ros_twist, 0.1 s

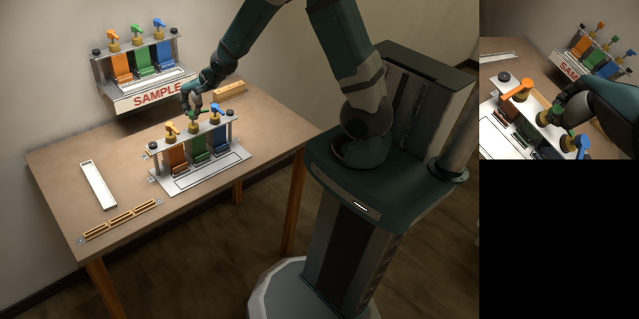R 233 -487 1036, 10 3 -100, 17 -99 -1, 19, tips 16 29 125, 21 63 126, 4 63 126. Base. Camera 709 362 1720, -46 -58 -67, -79 61 2

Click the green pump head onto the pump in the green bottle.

twist: {linear: {x: -0.001, y: 0.001, z: -0.014}, angular: {x: 0.00, y: 0.00, z: 0.00}}
gripper: {position: 0.004}
thumb: {thumb_x: 0.000, thumb_y: 0.000, thumb_z: 0.000}
index: {index_x: 0.000, index_y: 0.000, index_z: 0.000}
middle: {middle_x: 0.000, middle_y: 0.000, middle_z: 0.000}
cmd_vel: {linear: {x: 0.000, y: 0.000}, angular: {z: 0.00}}
